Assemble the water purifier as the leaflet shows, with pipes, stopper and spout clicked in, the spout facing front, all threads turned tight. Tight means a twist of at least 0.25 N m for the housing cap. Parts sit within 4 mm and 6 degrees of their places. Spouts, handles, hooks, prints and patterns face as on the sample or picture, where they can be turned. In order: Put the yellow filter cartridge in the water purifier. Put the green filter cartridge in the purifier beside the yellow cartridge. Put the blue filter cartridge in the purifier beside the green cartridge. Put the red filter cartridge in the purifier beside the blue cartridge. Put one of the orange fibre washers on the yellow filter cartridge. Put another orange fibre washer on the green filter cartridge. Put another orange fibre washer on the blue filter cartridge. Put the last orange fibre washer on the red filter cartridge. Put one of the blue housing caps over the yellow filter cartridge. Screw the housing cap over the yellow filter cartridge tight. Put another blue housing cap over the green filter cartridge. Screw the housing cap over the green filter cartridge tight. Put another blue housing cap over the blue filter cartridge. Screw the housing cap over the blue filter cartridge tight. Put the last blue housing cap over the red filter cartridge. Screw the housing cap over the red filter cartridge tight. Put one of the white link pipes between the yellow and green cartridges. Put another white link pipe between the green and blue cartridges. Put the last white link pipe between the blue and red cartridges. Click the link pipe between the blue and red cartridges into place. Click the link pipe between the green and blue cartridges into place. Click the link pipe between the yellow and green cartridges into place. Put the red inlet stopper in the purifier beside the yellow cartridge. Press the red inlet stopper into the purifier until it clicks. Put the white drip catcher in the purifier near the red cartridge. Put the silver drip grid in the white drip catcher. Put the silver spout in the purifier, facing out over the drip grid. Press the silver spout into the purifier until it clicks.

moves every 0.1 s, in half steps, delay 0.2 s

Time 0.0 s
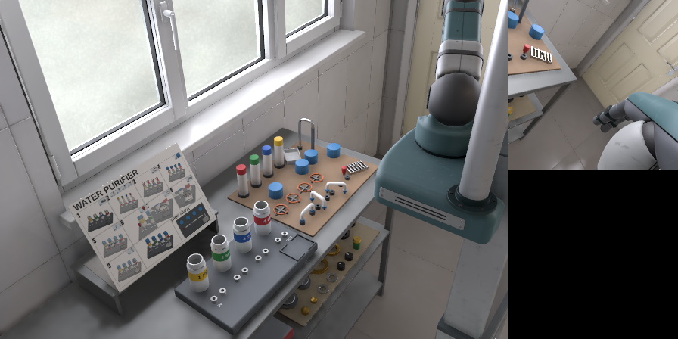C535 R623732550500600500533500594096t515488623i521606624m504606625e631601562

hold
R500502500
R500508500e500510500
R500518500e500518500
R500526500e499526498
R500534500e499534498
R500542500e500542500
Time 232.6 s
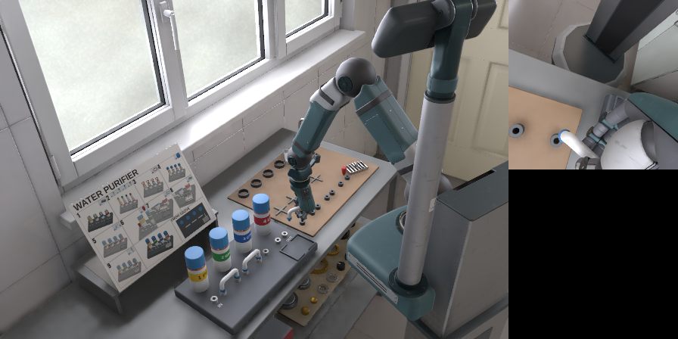C535 R524765568471580553538560430008t515536624i522559625m504559625e559630529

R436504427500466500500
R443506432500470500500
R453506443500476500500
R466504461500482500500
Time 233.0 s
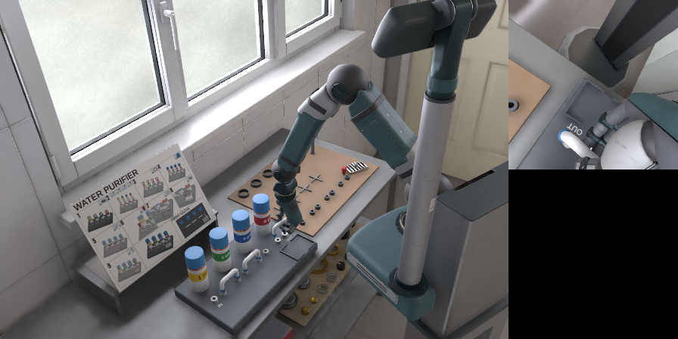C535 R510765550459580544555560442008t515536624i522559625m504559625e553629520

R479504475500490500500
R490502489500496500500
R498500496500498500500
hold
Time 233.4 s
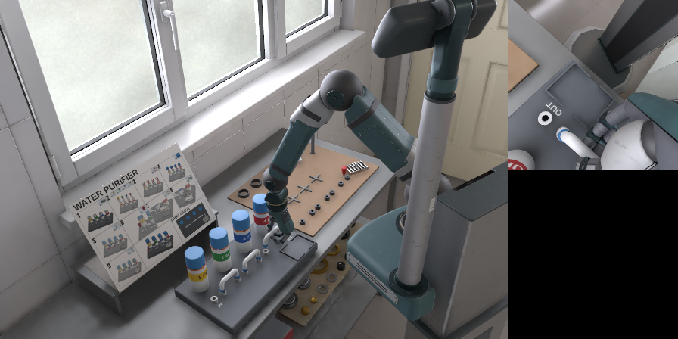C535 R503766542454580539561560448008t515536624i522559625m504559625e548631515

hold
R501506502
R503512501
R502514499
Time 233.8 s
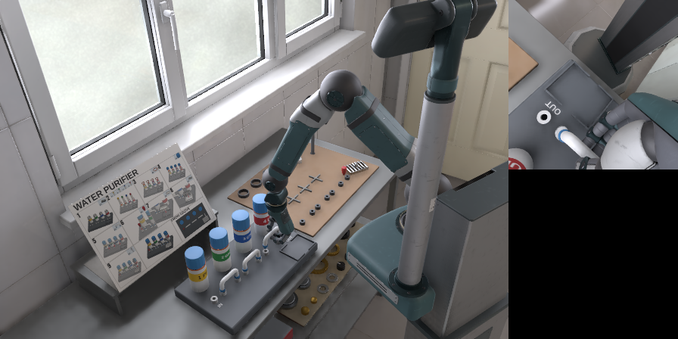C535 R503766542454580539561560449008t515536624i522559625m504559625e548631515

R500514500500498500500
R500514500
R502514499
R502512499
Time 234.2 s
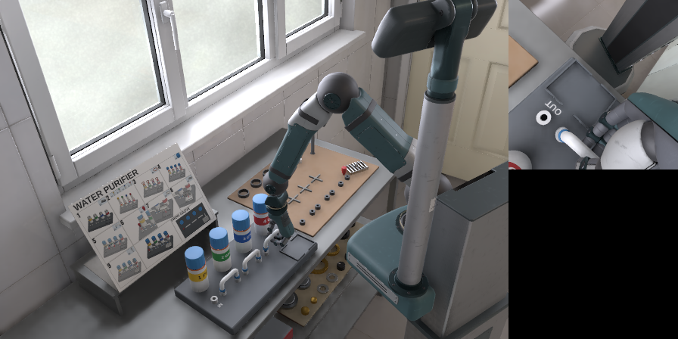C535 R503769542454580538562560449008t515536624i522559625m504559625e546632515

R500510500
hold
hold
hold
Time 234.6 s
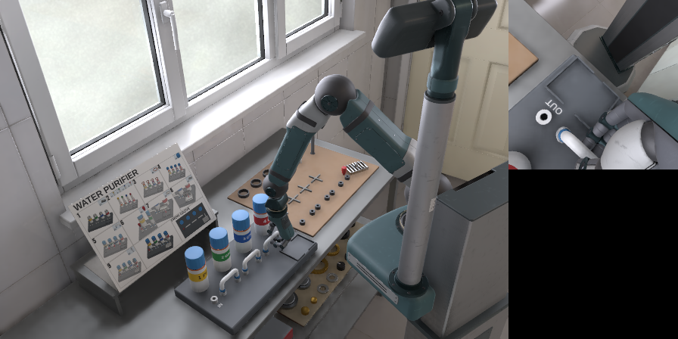C535 R503771542453580538562560449008t515535624i521558624m504558624e545634516

Rt501509497i499496499m500498499
Rt500503499i500499500m500499500
Rt500499500i500501500m500501500
Rt500498500i500503500m500504500
Rt500496500i500506500m500506500
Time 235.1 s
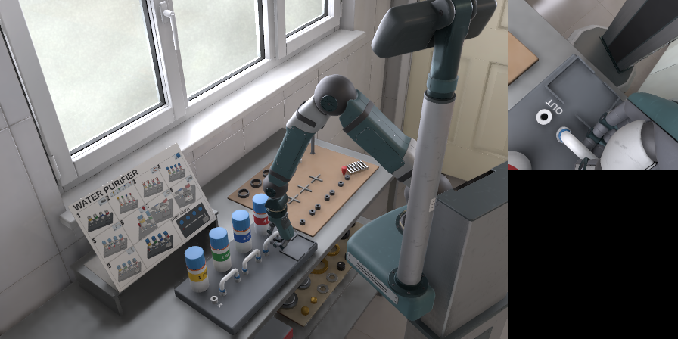C535 R503771542454580538562560449009t515534624i521558624m504558624e545634516

Rt500490500i500509501m500510501
Rt500490500i500508501
Rt500494500i500506501
Rt500499500m500502500
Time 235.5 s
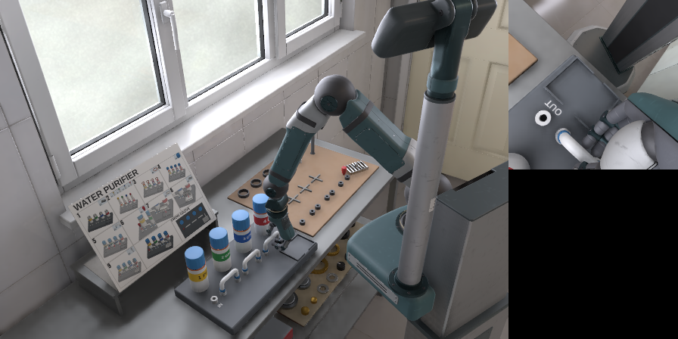C535 R503772542454580538562560449021t515528624i521564625m504565625e545634516

hold
hold
R502492499
R504484498
R507474497501504502500
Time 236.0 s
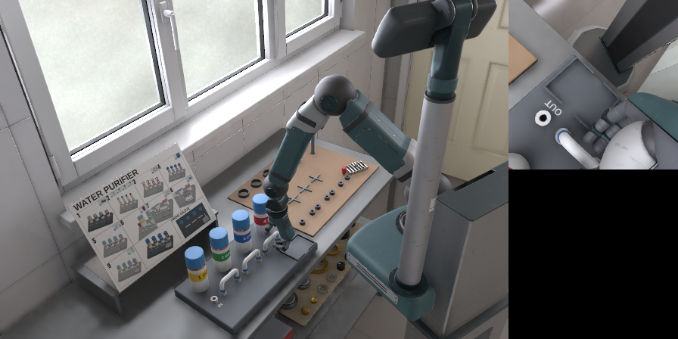C535 R503772542454580538562560449032t515523624i521570626m504570625e545634516

R506466495501508502500
R506466495502520504500
R507472497502534508500
R506480499503548510500
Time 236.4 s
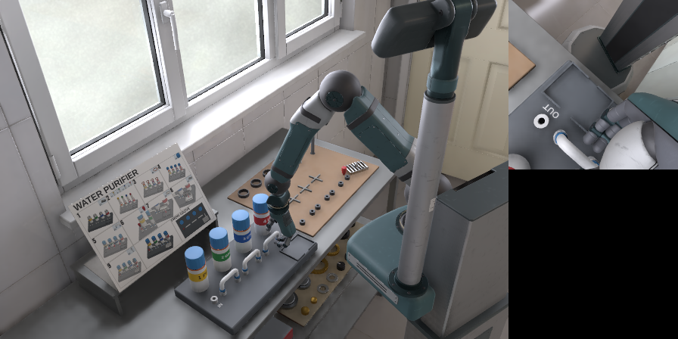C535 R504767541454579539560561448032t515523624i521570626m504570625e548630514

R503488501502558513500
R503492501501562515500
R503494501500564518500
R503496501498566519500
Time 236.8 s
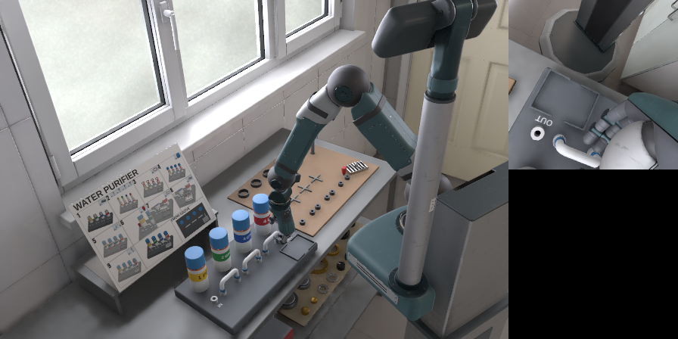C535 R506761542465576555534565432032t515523624i521570626m504570625e552627512

R503498501495566518500
R503498501493564519500
R502498499492564520500
R502500499492564520500
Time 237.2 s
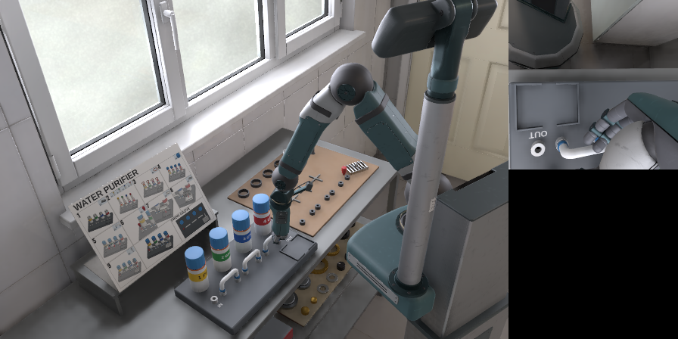C535 R507760542486573567488565425032t515523624i521570626m504570625e554625511

R500500500490562520500
R499500498488562521500
R501500497486562522500
R501502497484562523500
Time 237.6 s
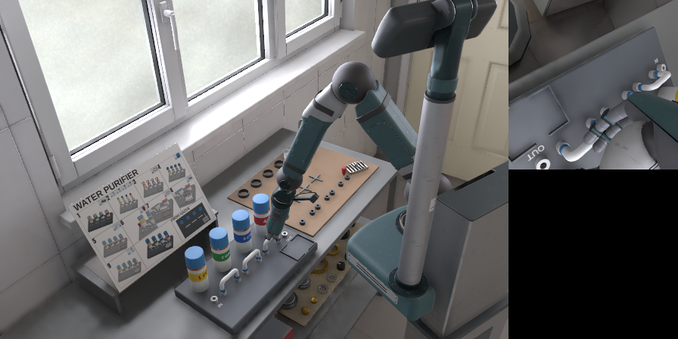C535 R508760542507577563445556438032t515523624i521570626m504570625e555624512

R499502498484562523500
R499502498483560524500
R498504496481560525500
R496506497482560527500
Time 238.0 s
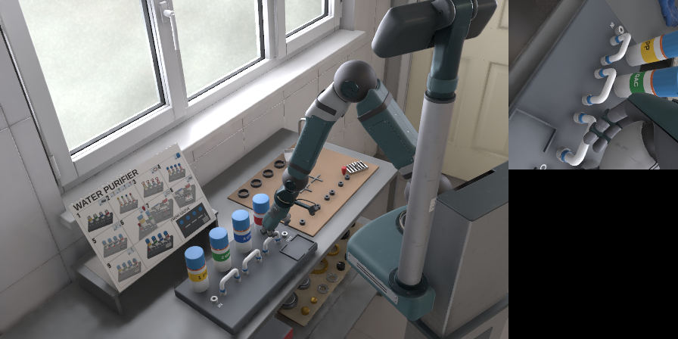C535 R509761541520586547413538467032t515523624i521570626m504570625e556624512

R497508499480558527500
R497508499480556527500
R497508499477556527500
R497508499479550526500
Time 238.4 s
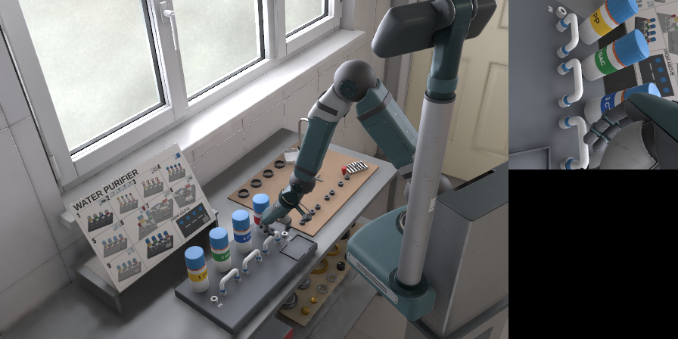C535 R508763540518595525402517506032t515523624i521570626m504570625e556625514

R497508499482542522500
R498504501486530518500
R498502501492518511500
R500502500495508504500
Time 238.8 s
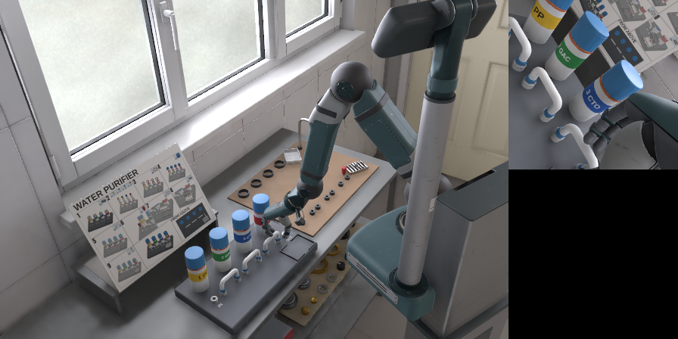C535 R507764539505600504409503541032t515523624i521570626m504570625e554626516

hold
hold
R502504499
R502510499
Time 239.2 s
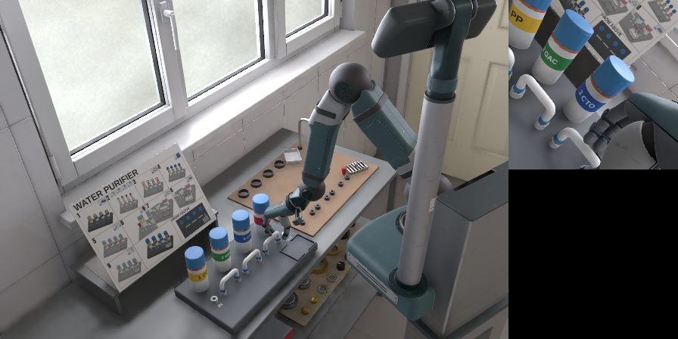C535 R506765539500600500413500549032t515523624i521570626m504570625e554627517

R502514499
R503518501
R505520497i500501500
R509528496
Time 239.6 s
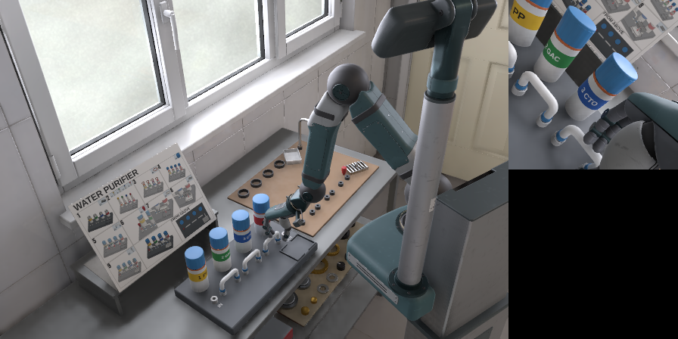C535 R507767539500600500413500549032t515523624i521569626m504570625e552628518

R508532498499500498500m500501501
R509536496i500505501m499503503
R511540495i500506501
R511542495i500508502m499503505
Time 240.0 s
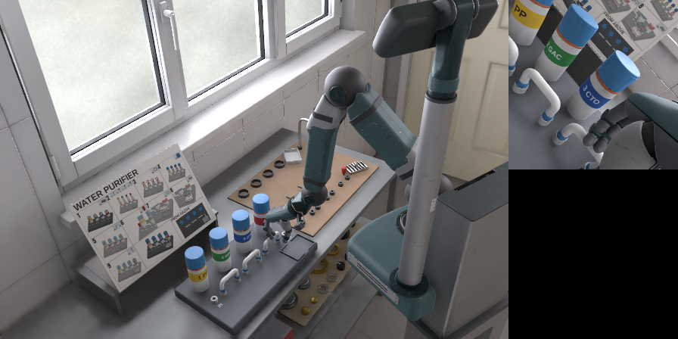C535 R507768539498600502413497549029t515523624i521566624m505568622e550630519

R511542495i500509502m499504506
Ri500510502
Ri500510502m499504507
Ri500511502
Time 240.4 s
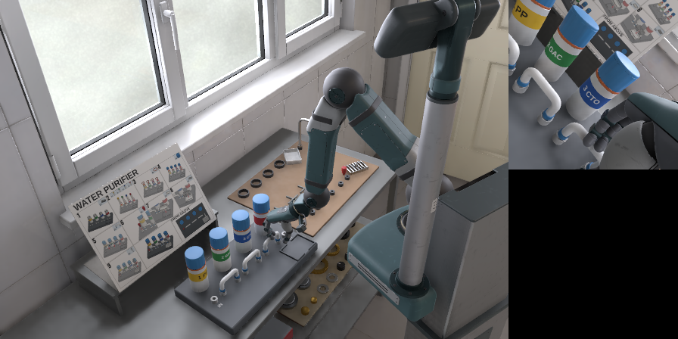C535 R507769539496600503413494548030t515523625i521566624m505569622e550631519

Ri500512502m498504508
R507538497i500512502
R505532497i500513502m498504509
R502522499m498505508
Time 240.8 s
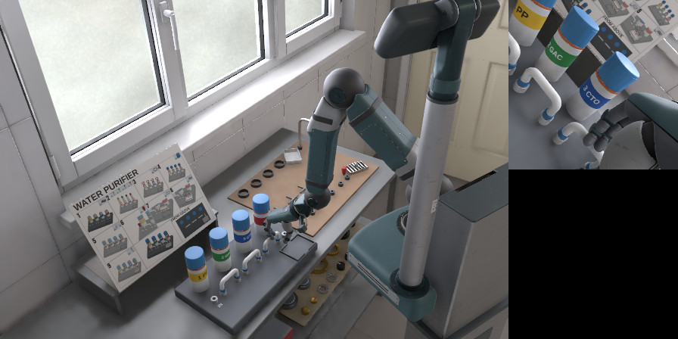C535 R507769538495600504412494548030t515523625i521567625m505570622e550631519

R492506502i500511501m499510506
R479488497495498494500i500511501m499512503
R466478485496494497500m499513502
R452476465497488499500m500514502
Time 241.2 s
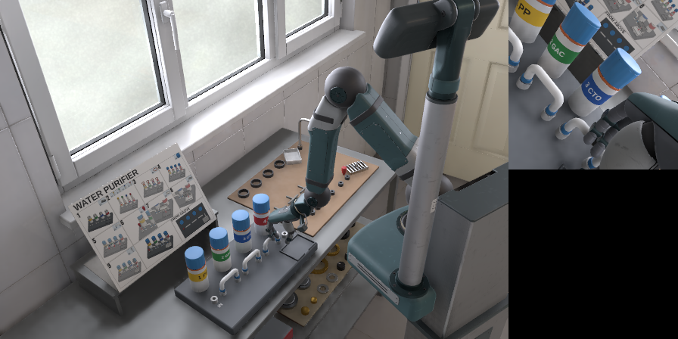C535 R509769538499600502413498549029t515523625i521570626m504564628e551630519

R444486445497482499500i501500500m500510500
R443492437500480500500i500492499m501498497
R448498438500482500500i500491499m501493496
R460502453500486500500
